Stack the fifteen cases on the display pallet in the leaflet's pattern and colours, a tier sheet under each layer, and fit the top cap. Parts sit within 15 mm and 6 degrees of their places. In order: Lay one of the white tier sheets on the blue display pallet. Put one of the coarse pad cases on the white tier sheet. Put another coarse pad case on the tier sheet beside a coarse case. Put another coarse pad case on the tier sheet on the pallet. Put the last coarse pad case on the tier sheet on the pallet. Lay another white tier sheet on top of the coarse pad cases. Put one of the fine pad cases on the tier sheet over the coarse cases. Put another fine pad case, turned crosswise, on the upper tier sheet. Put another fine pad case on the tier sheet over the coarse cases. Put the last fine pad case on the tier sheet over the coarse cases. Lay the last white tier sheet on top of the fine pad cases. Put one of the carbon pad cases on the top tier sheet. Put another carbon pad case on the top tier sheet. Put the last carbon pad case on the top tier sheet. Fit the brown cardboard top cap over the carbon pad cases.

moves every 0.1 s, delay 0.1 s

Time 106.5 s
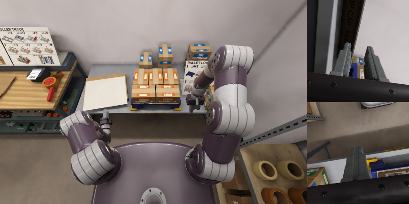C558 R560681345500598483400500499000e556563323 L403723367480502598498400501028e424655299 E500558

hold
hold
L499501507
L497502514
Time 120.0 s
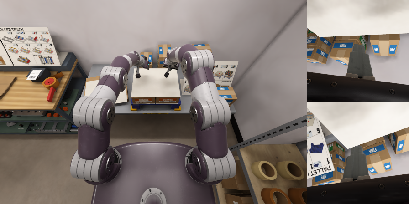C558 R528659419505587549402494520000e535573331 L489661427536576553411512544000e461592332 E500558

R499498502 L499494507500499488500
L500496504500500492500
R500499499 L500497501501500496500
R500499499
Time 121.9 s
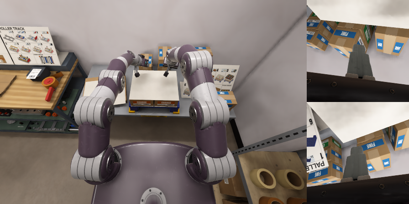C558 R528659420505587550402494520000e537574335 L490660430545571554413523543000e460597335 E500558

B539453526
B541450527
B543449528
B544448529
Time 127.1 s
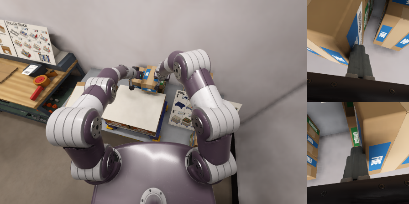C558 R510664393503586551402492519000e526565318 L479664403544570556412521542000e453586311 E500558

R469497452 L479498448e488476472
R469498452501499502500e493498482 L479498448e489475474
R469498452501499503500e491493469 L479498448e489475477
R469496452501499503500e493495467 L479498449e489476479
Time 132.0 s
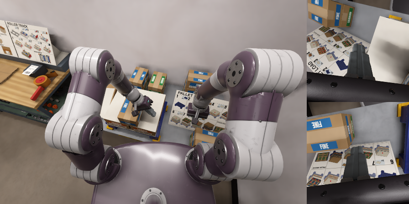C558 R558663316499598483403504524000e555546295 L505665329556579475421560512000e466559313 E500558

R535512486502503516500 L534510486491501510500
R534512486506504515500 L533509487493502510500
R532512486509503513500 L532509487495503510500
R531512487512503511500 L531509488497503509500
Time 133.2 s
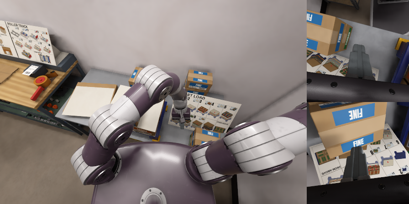C558 R598677302465587534410459512000e593564274 L545677315517591462404525516000e503573307 E500558

R528508488513503489500 L526508490505502504500
R526507489510503490500 L523507491505502503500
R519505492507503492500 L517505493504501502500
R512503495505503494500 L511503496503500501500
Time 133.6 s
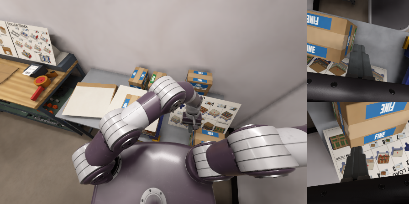C558 R610681298478583550405470508000e596570266 L556681311511595469404517521000e510578302 E500558

R505501498 L504501498
R501499499 L500500499
hold
hold
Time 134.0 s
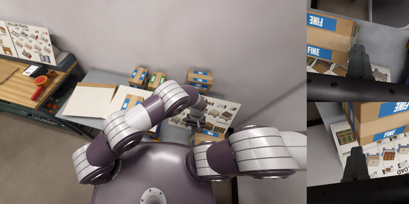C558 R612682297482582554404473509000e596570265 L558682310510595471404516521000e511578301 E500558

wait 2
R498499501 L498499500
L497499501
hold
R498499500
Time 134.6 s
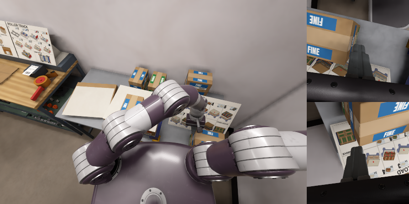C558 R612682297482583553404473509000e596570265 L558682311510595471404517521000e511578301 E500558

hold
hold
R499497500 L499497499
R499490500e501492500 L499491499e501492500
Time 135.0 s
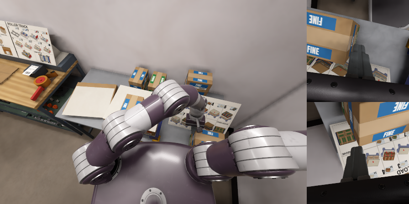C558 R612682298482583553404473510000e595570265 L558682311510595471404517521000e511578301 E500558

R499482499e502484500 L499482500e501484500
R499477499e501479500 L499477500e500479500
R499477500e500479500 L499477499e500479500
R499480500e502482500 L499481499e501482500
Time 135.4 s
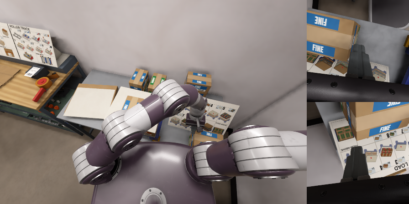C558 R612681297482583553404473510000e595568265 L558681311510595471404517521000e511576301 E500558

R499488500e503490500 L499489500e502489500
hold
hold
hold
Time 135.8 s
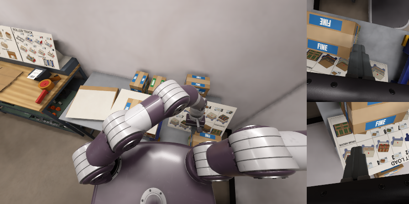C558 R612682298482583553404473509000e596570265 L558682311510595471404516521000e511578302 E500558

R499499499
hold
R499504499 L500504499
R500512499 L500512499
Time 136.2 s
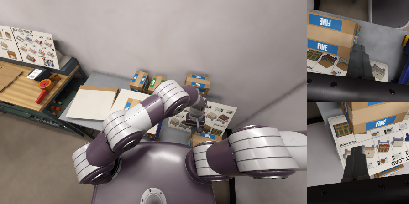C558 R612683297482583553404473509000e596571265 L558683311510595471404517521000e511579302 E500558

R501522498 L501522499
R502532497 L502531499
R502535497 L502535499
R501533498 L501533500
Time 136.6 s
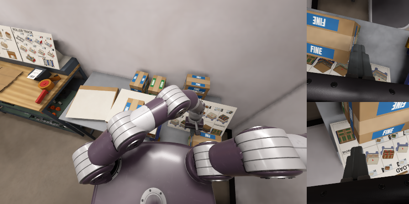C558 R613695297481582554404472509000e602582265 L559695310510595471404516521000e514589303 E500558

R499530498 L500530500
R498529499 L499529500
R499525499 L499525500
R499520499 L499520500
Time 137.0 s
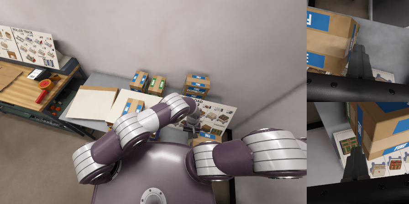C558 R613708297481582554404472509000e605594265 L559708311510595471404516521000e516600304 E500558

R496512500 L503512499
R490504501 L508504497
R488500502 L510500496
R487499503 L510499496
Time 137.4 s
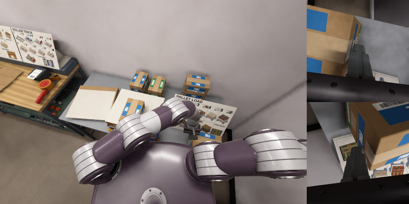C558 R610712297482582554404473509000e604597265 L562711310510595471404516521000e518604303 E500558

R490496502 L508496497
R494491501 L504491499
R494486501 L503484500
R495480501 L502478500
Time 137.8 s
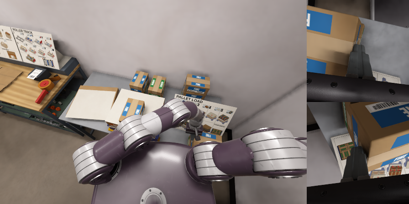C558 R609708297483583553404474510000e602593265 L564708309509595471403515521000e518602303 E500558

R495480501 L502478500
R495484501 L501482499
R495490501 L502488499
R495495501 L502494500
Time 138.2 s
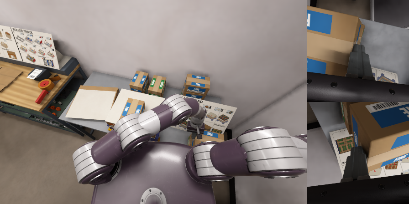C558 R609702298484583553404474510000e601587266 L564702309509595471403516521000e518596302 E500558

hold
hold
R494499501 L501497499
R490496505501497500500 L495495499500498499500
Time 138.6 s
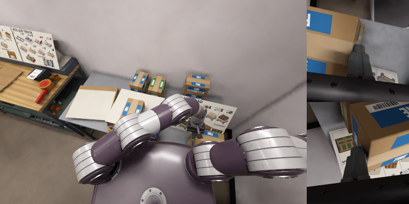C558 R609702298483583553404474510000e600587265 L564702309509595471403515521000e517596302 E500558

R484492510500494499500 L488491500500495501500
R475488516500491498500 L478486500501490502500
R467484522500488497500 L470483500501486503500
R461481526500486496500 L465480500500484504500
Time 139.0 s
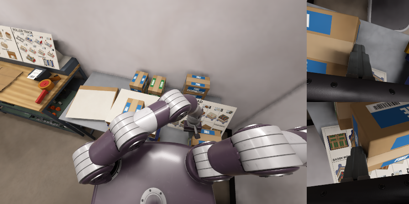C558 R600697304481585550402479499000e594581272 L554697309509596474401511508000e513587302 E500558

R458480529501484496500e475480525 L462479500500483504500e490483501
R457479530502483496500 L463479499500482502500
R456479529502483497500 L464478499500482501500
R455479528502483497500 L466478499500482500500
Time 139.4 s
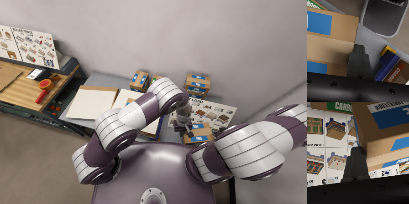C558 R584689316477586545404487476000e581572281 L538689309511597476402507482000e504573302 E500558

R455480528502483498500 L467479500500481500500
R454480527502483499500 L468479501500481500500
R454480527502483499500 L470479501500482499500
R453480526502482500500 L471480501500482499500
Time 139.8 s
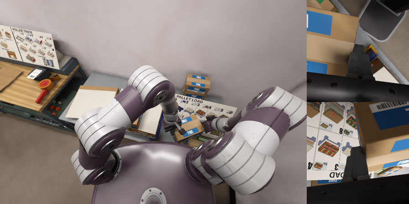C558 R569681327472587541411492456000e571567287 L526682309516597480409506459000e496565301 E500558

R452480525502482501500e487494506 L472480502500482500500e476477497
R451480524501482501500 L473480503500482500500
R451480523501482501500 L474480503500482500500
R452482521500483502500 L476481504501483499500
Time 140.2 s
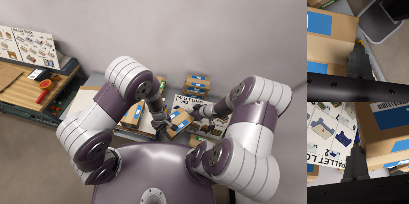C558 R548673339462587532428493431000e559561293 L512674309521596485425506434000e483554299 E500558

R454483519500484502500 L478482505501484499500
R459485515500485502500 L481484505501486500500
R464486513499487503500 L484486506501487500500
R466487511499488503500 L486487506501488499500
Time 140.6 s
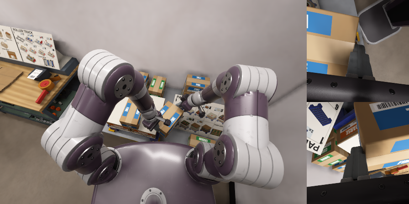C558 R533668347455587523443492419000e554559298 L504668310524597489439506421000e476549295 E500558

R466488510499488502500 L487486506501488499500
R466488509499487502500 L487486506501489500500
R466488508498487502500 L487487507501489500500
R467488508498488502500 L487487508502489499500
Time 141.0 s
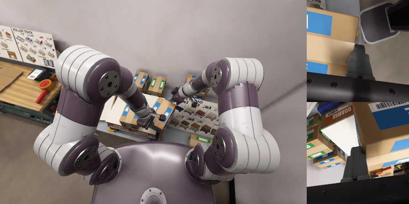C558 R518662353451586511461489409000e547558305 L497663312525597493455505411000e469544292 E500558

R467489507498488502500 L487487508502489499500
R467492506498488503500 L488490508501489499500
R469497505498489503500 L489495508501489499500
R476509502498491502500e488510520 L492507508502491500500
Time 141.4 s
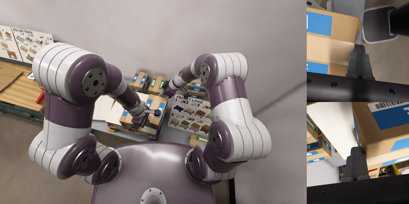C558 R506659358448586501477487404000e541560311 L491660314526596497470505405000e464541289 E500558

R484521499498494501500e491513523 L495519506502495500500
R491530497 L497527505
R496534495499499501500 L499531504502498500500
R499535494 L500532503502499500500
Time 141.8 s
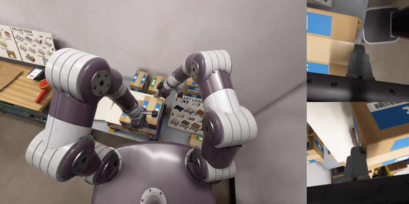C558 R501669359448585497482486403000e538565318 L490670315526596498475505403000e465549294 E500558

R499534493 L500531502
R498528494 L499525503
R498520494 L499517503
R499511494 L500508504
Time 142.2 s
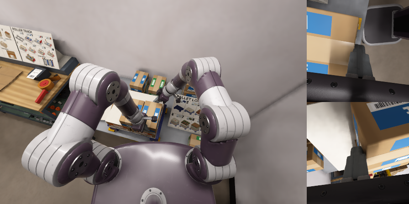C558 R501681359447585497482486403000e538574323 L489682315527596498475505403000e466560297 E500558

hold
hold
hold
R498502497499499502500 L500498506503499503500
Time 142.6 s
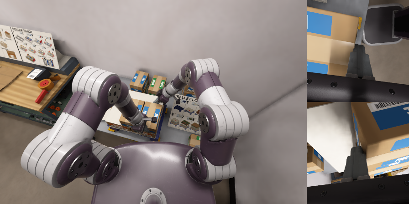C558 R501682359447585498482486403000e538575323 L489683315526596498475505403000e466561297 E500558

R497504499500499504500 L500500508504499505500
R498507498499499503500 L501503507
R499508496 L501504505
R499504497 L500501501
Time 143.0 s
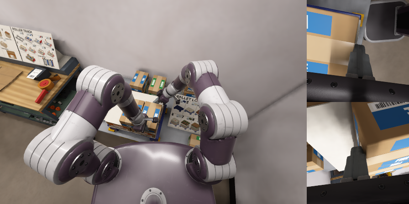C558 R500684360444583498483486402000e538578325 L489684316522597500475506403000e468562298 E500558

R500501498 L499499498
R500500500 L498499496
R501497502 L498497495
R501489502 L499490495
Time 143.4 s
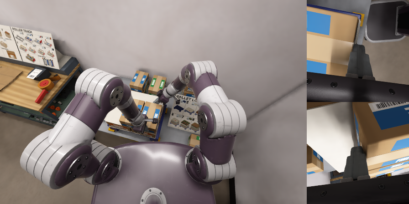C558 R501684361444583497484485402000e539579326 L488684315522597502475507403000e467562296 E500558

R501481501 L500481497
R503472501500501500500 L501472499500501501500
R507467502500503500500 L502467501500502501500
R517473504500506498500 L506474505501506502500
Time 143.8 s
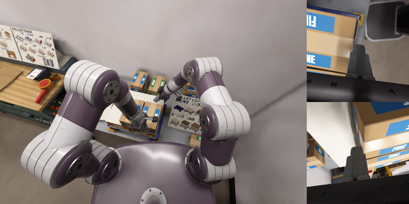C558 R503673362444583498481485403000e540571322 L489673315522598502474508404000e467551294 E500558

R527484506499510496500 L510486510502510502500
R536493507498514495500 L514495514503513503500
R541498508498516494500 L516499517504515503500
R543500508498517494500 L517500519505516503500
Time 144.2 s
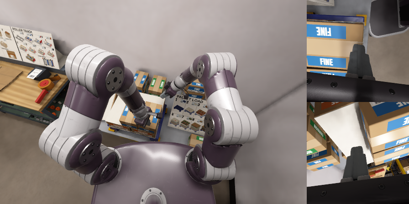C558 R517669365450587507462486409000e546565319 L494669320518598503456510411000e472548299 E500558

R544500506497517494500 L517499521505516503500
R544500505497517494500 L518499521505517503500
R543500505497517493500 L518500522506517502500
R542500504496517493500 L519500523506516501500
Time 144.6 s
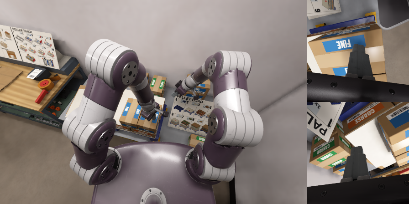C558 R535670368461591515439486422000e553563317 L501670330514599506435514426000e479549304 E500558

R541500503496518494500 L519500523506516501500
R541501502496518494500 L520500524506517501500
R541501502495517495500 L520500525506517500500
R540501501495517495500 L521500525507516500500
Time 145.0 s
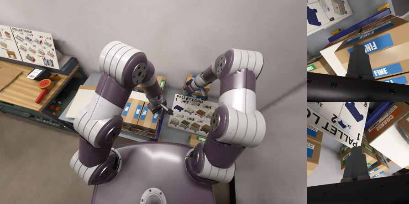C558 R553670370472594517420487441000e559562317 L510670341514598511418518446000e483553307 E500558

R539500501495518495500 L522500526507516500500
R538500500495518495500 L523499527506517499500
R537500499495517496500 L523499527506517499500
R536500499494517496500 L524500527506517499500
